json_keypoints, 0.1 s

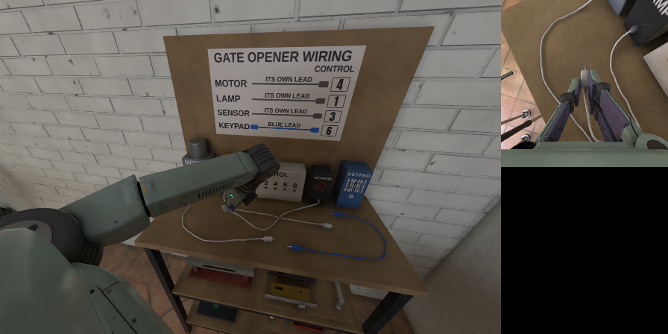R 536 364 94, 2 52 -85, 100 -5 0, 12. Base. Head 36 29. Camera 230 53 490, 71 51 -49, 58 -81 0
{"arm": {"points": [533.1, 302.1, 196.3, 519.8, 365.2, 93.8, 551.7, 363.7, 93.8]}, "base": [0.0, 0.0, 0.000], "head": [0.624, 0.515]}

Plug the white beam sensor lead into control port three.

{"arm": {"points": [545.4, 290.2, 204.0, 545.7, 353.5, 101.3, 571.4, 348.0, 101.3]}, "base": [-0.2, 0.2, 0.000], "head": [0.621, 0.515]}
